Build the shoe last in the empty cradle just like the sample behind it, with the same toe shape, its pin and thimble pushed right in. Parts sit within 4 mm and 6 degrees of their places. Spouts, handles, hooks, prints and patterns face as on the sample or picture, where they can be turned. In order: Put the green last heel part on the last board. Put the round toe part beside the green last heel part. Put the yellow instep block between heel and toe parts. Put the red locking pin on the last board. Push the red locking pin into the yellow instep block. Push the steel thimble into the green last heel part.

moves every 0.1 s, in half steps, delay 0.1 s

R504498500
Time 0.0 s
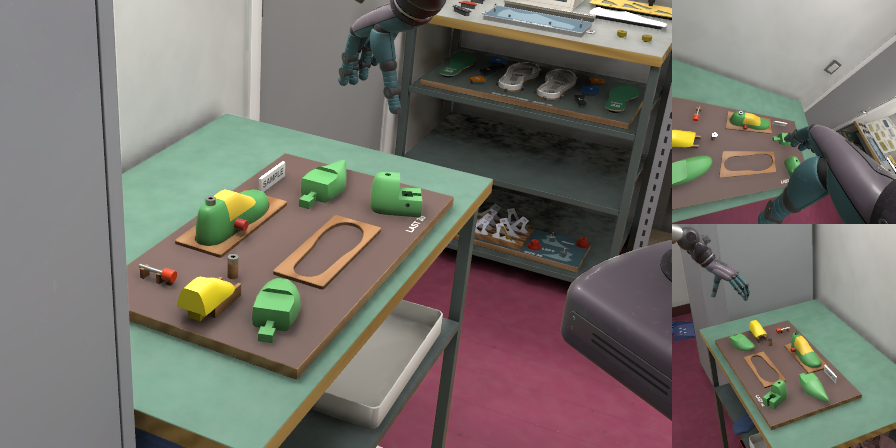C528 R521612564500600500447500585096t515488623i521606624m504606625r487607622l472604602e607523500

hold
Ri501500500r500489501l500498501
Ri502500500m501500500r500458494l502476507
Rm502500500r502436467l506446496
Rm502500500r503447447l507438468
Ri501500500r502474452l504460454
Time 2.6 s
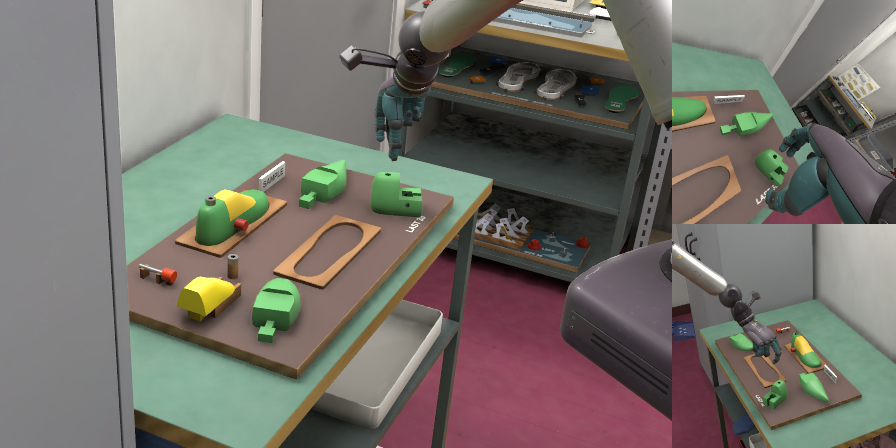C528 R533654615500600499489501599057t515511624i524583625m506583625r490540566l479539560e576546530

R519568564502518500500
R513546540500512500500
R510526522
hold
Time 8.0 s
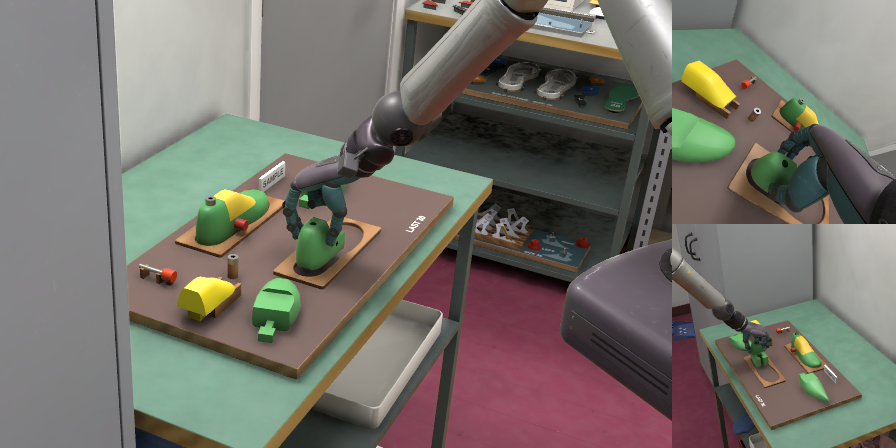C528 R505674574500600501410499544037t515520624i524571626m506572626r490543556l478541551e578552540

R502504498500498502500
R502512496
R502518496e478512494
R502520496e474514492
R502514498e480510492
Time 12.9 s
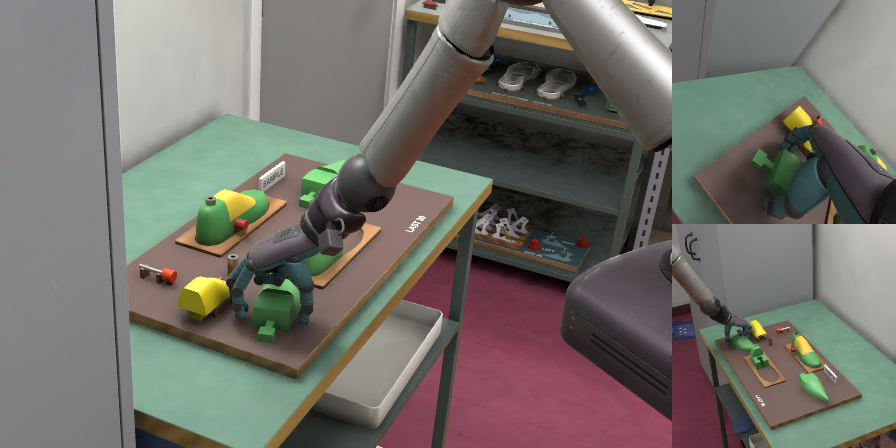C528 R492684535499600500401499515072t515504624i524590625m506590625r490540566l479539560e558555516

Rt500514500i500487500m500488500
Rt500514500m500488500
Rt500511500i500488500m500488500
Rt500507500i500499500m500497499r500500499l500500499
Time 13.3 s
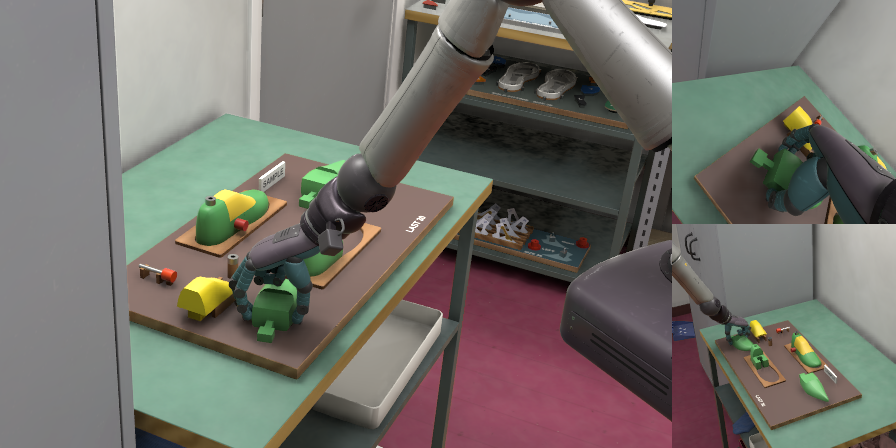C528 R492684535499600500401499515054t515512624i524580625m506582625r490540566l479539560e558555516

Rt501521497i499494499m500492498r500500497l500500497
Rt502535492i499489498m500487496
Ri499486498m500485496r500500497
R504496500t502535491i499482497m500481495r500500497l501501498
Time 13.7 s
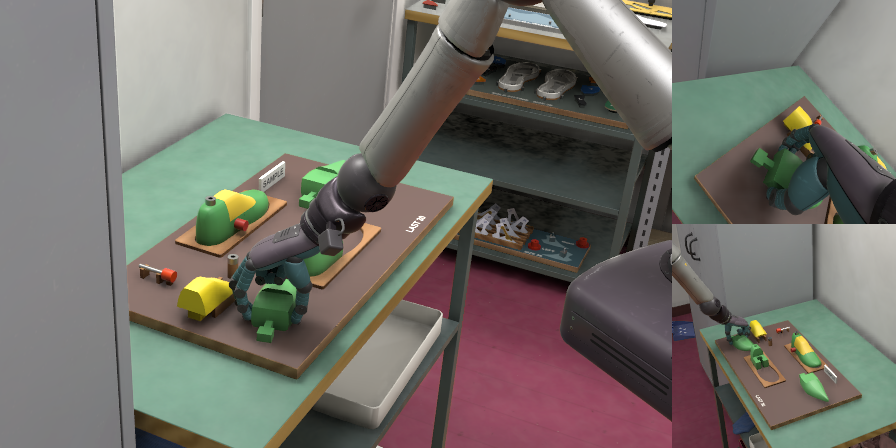C528 R492684535499600500401499515051t516515624i524580625m506582625r490540563l478539557e558555516

R504482500m500480495l501501498
R504462504500502500500r500500497l501501498
R510434518500506500500r500501497l500500498
R516410534502510500500
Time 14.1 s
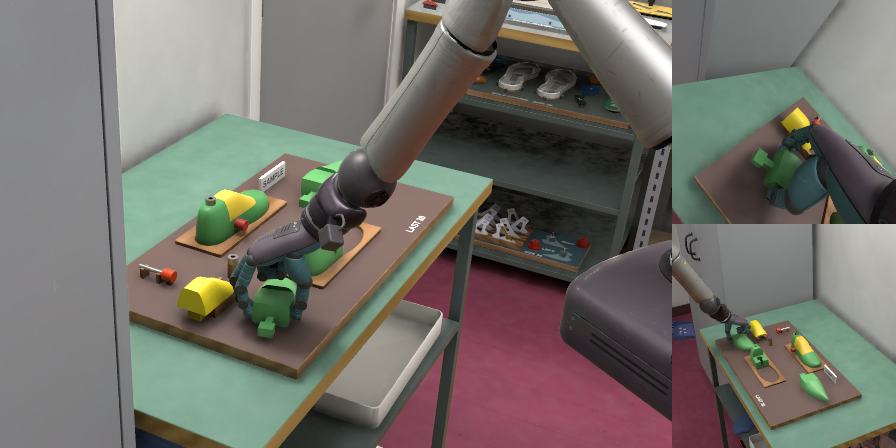C528 R492682535500600500401500516051t515514624i524579625m507581625r490540560l479540555e559554517

R525398560502512500500i498484497m499481495r500501497l500500498
R533398580502514500500
R539406601504514500500
R542416613504514500500t503536490r500501499l500501498
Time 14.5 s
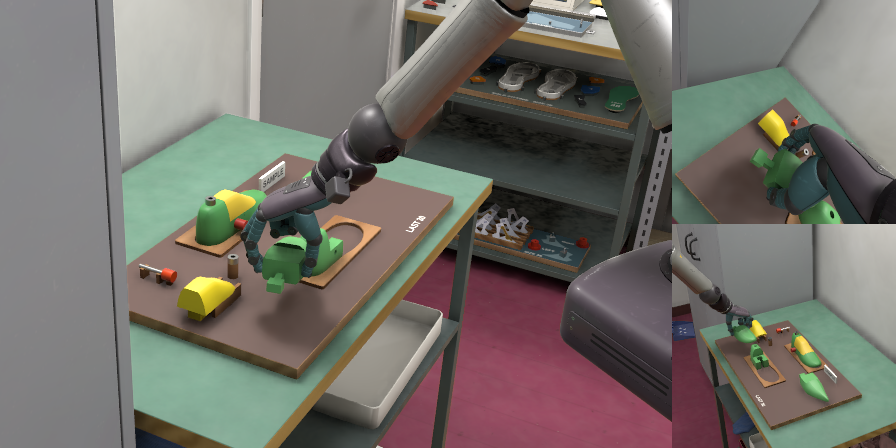C528 R495668544500600501402500522051t515514624i524579625m507581625r490541557l478540553e572546526

R544430621504514500500
R548444625502514500500
R550464629502516500500r500501499
R552482631502516500500
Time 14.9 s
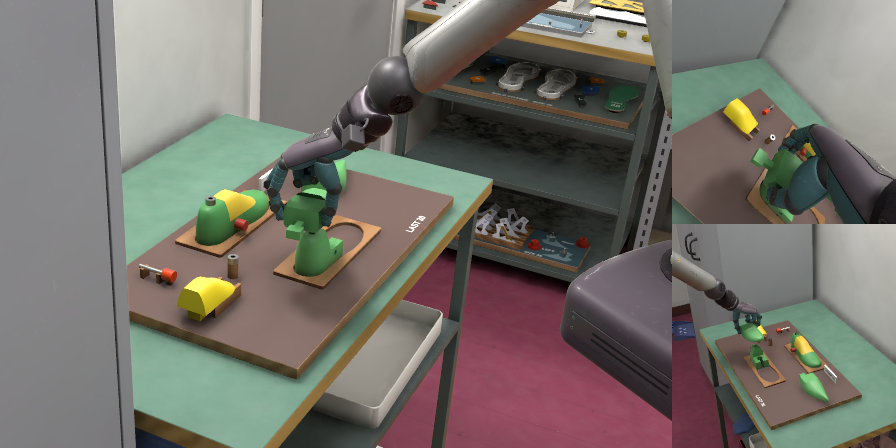C528 R502657562500600502404499529051t515515624i524579625m507581625r490542557l478541551e590545542

R550510629502516498500
R546540619502514498500
R539570597502514498500
R529590570504514500500
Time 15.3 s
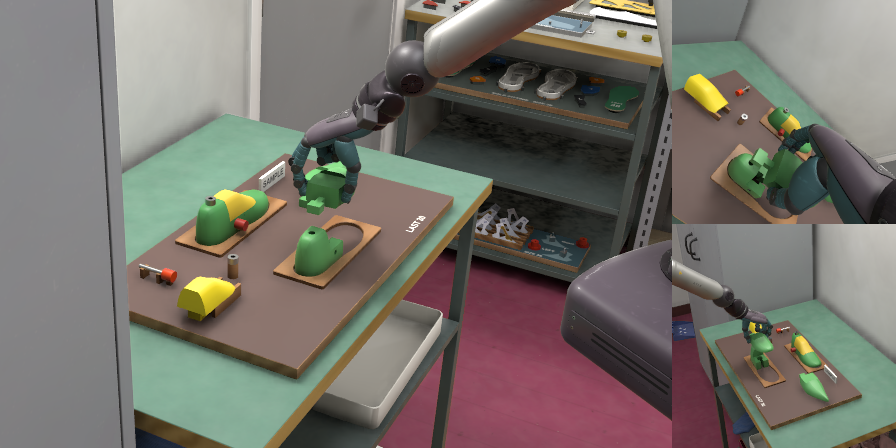C528 R509661583501600503407500538051t515515624i524579625m507581625r490542556l478541551e600552554

R517588544504512500500
R510572522
R506544510502506500500
hold
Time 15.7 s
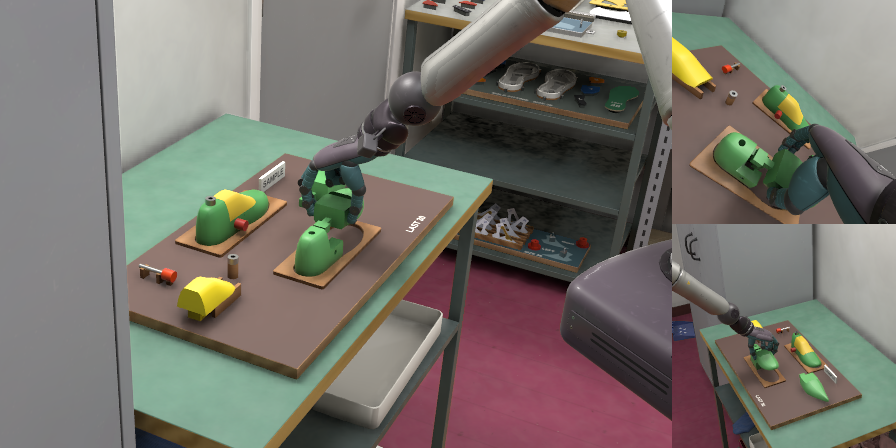C528 R511673588502600504409500542051t515515624i524579625m507581625r490542556l478541551e593555554

hold
hold
hold
hold
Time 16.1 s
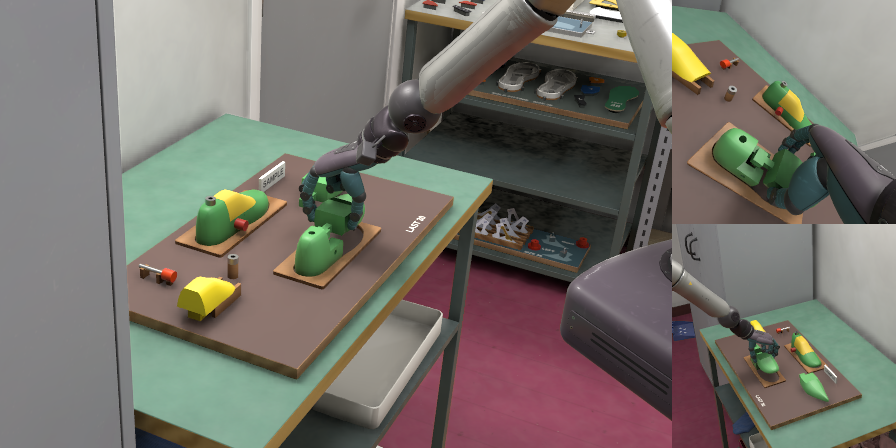C528 R512674589502600504410500543051t515515624i524579625m507581625r490542556l478541551e589556552

R502500494506498496500
R500502492508498494500
R500508492
R500512494506500498500
R502516498
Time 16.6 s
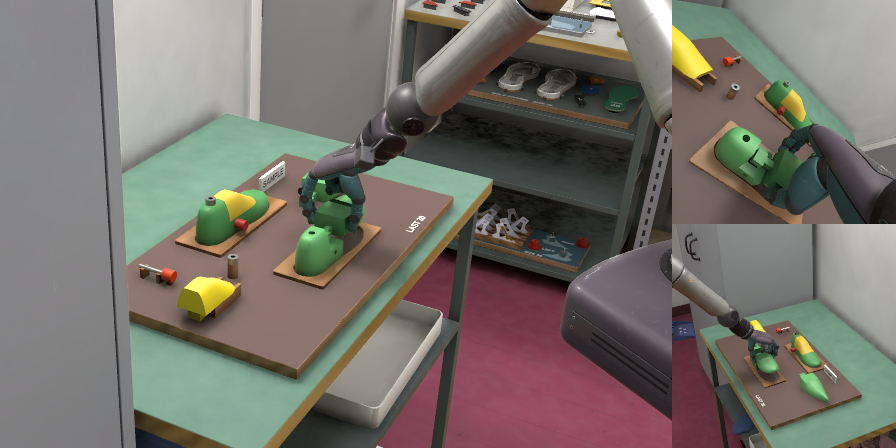C528 R511675588504600507409500543051t515515624i524579625m507581625r490542556l478541551e585555549

R504518498
R502514498t504536490m499481495
hold
hold
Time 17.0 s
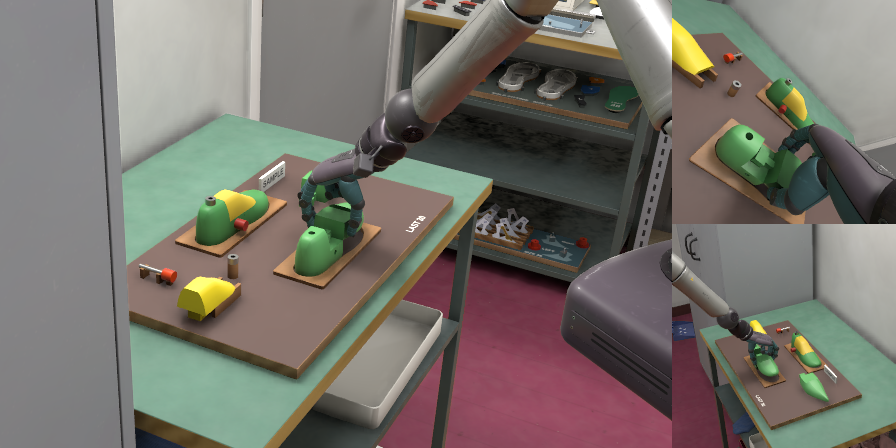C528 R512677588504600508410500543051t515515624i524579625m506581626r490542556l478541551e580555546

hold
hold
R502502498t502519497i499492499m500490498
R502498498t500501500i500500501m500499500
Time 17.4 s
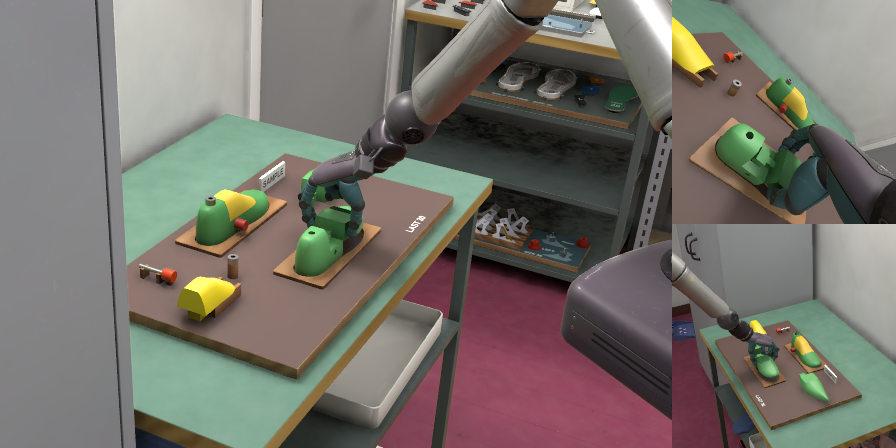C528 R512678588503600508410500543051t515515624i524579625m506581626r490542556l478541551e580555546

Rt500498500i500502500m500502500
R502494496t500496500i500504500m500504500
R502478498t501489499i500510499m500510499r500499502l500499501
R500458494i500510500r500497503l501498505
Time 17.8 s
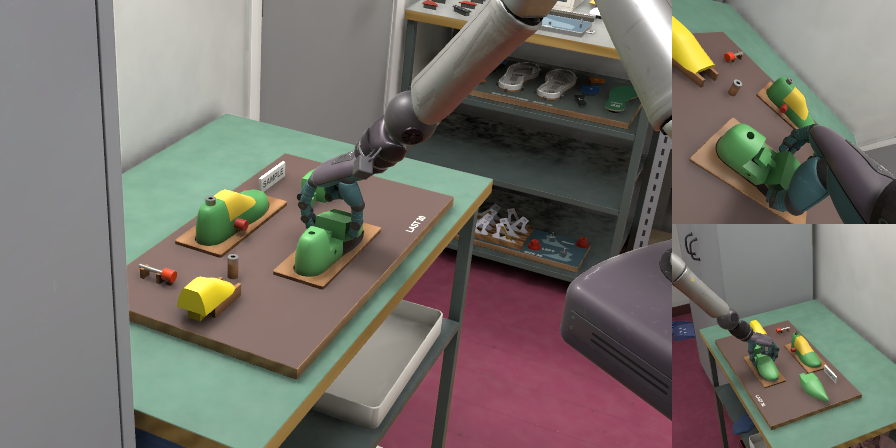C528 R511677588504600508410500543057t515511624i524582625m506584626r490542556l478541551e580555546

R486442480t500494500i500505500m500503499r500498506
R467438460498500500500t500500501m500498500r500499504e530476496
R441448431496498502500r500500503e498480476
R423464409494498502500t500502500r500500502l500500502e469488462
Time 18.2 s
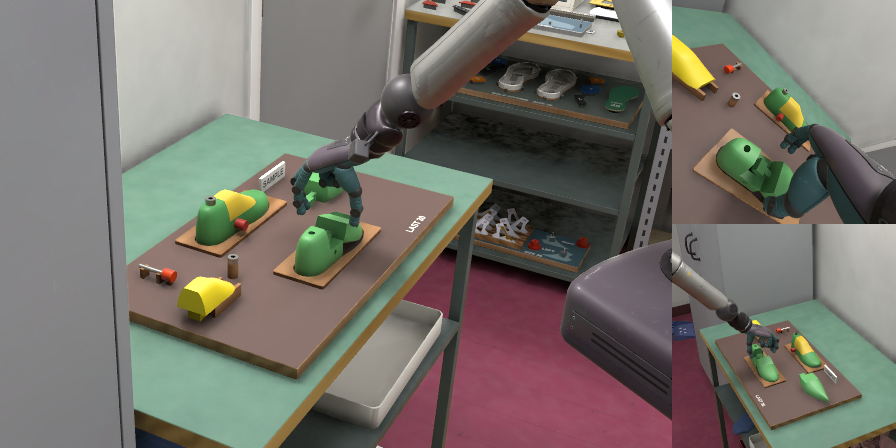C528 R508670585504600508410500543071t515504624i524589625m506589625r490540561l479539556e584552545

R411480397r500500502e441494443
R406490389494498502500r500500502e429500435
R404496389r500500502l500500502e427506435
R404498389494500504500r500500502e429512437
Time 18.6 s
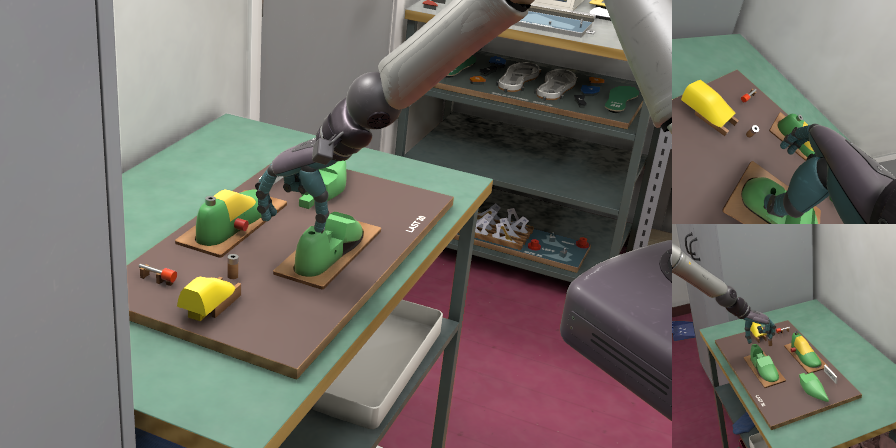C528 R493666568503600505409501542069t515505624i523589625m506589625r490540564l478539558e575550536

R404502389e431518439
R404504389494500504500r500500501l501500501e433524441
R408508391496498504500e437528445
R413510397496498504500e441532451
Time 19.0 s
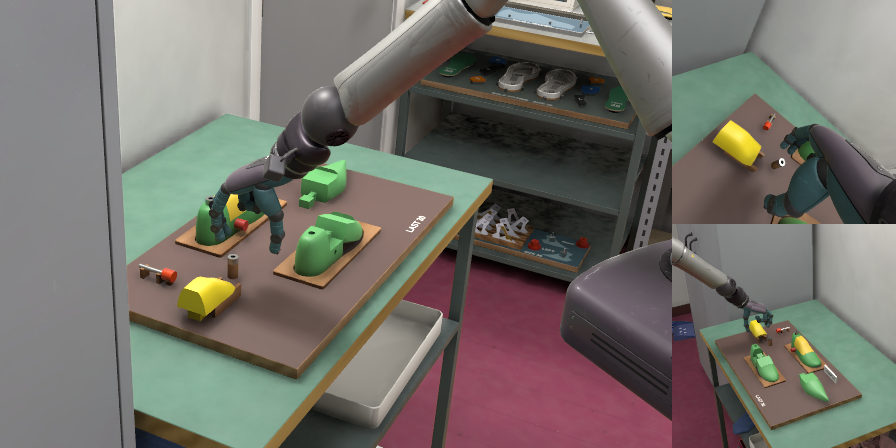C528 R480667553501600502409500542069t515505624i523589625m506589625r490540565l479539559e567552529

R429514415496498504500e451532459
R447514437e460528469
R469510462e474520480
Re484512490
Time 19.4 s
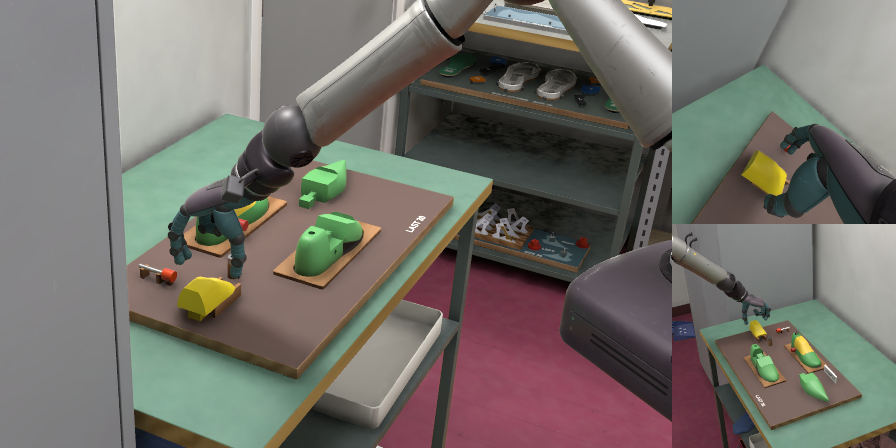C528 R468669540500600500409500541069t515505624i523589625m506589625r490540566l479539559e559556522

hold
hold
hold
R502512500t500504500i500496500m500496500
R500526500t500508500i500495500
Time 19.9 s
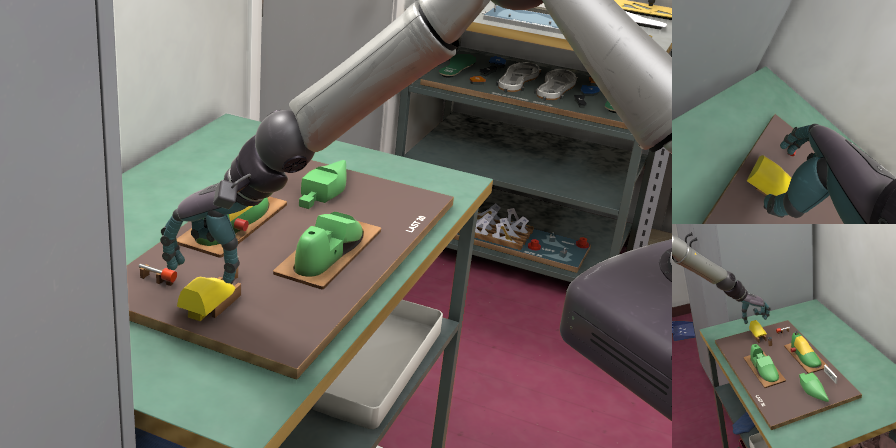C528 R467670539500600500409500541069t515505624i523589625m506589625r490540566l479539559e558558521

R502544500t500503500i500496500
R500552498t500511499i500494500m500495499r500500499l500500499
R502550500t500498500i500500501m500499500r500500501l500500501
R502540498t500498500i500501500
